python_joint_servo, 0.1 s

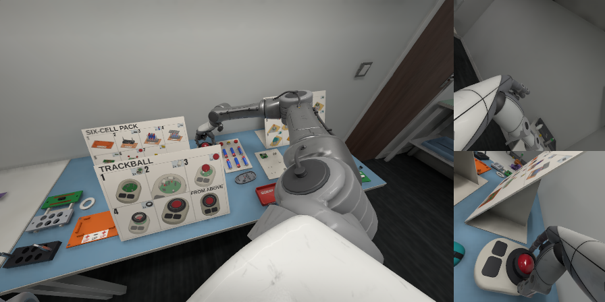R joints 50 74 -65 88 99 -38 -23, 667 -453 57, -1 -1 -100, 78 63 -2, 46, tips 12 8 134, 16 93 135, 7 47 80, -11 44 71. L joints 48 11 2 141 -67 -108 84, 457 414 513, 90 42 -9, 42 -91 0, 104, tips 9 10 133, 25 -112 135, 6 -113 135, -11 -113 131. Torso joints 734. Base. Head -46 43. Camera 112 -61 637, 50 -52 -69, -72 -70 0
right.servo_j([0.867, 1.295, -1.133, 1.537, 1.732, -0.657, -0.408])
right.gripper.move(0.046)
right.move_thumb(0.012, 0.008, 0.134)
right.move_index(0.016, 0.093, 0.135)
right.move_middle(0.007, 0.047, 0.080)
right.move_ring(-0.011, 0.044, 0.071)
left.servo_j([0.831, 0.193, 0.030, 2.468, -1.161, -1.884, 1.474])
left.gripper.move(0.104)
left.move_thumb(0.009, 0.010, 0.133)
left.move_index(0.025, -0.112, 0.135)
left.move_middle(0.006, -0.113, 0.135)
left.move_ring(-0.011, -0.113, 0.131)
torso.move(0.734)
base.move(0.000, 0.000, 0.000)
head.move(-0.799, 0.758)

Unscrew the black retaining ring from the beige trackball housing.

right.servo_j([0.827, 1.330, -1.194, 1.674, 1.250, -0.549, 0.297])
right.move_index(0.017, 0.094, 0.135)
left.servo_j([0.835, 0.193, 0.029, 2.466, -1.162, -1.886, 1.472])
head.move(-0.796, 0.758)
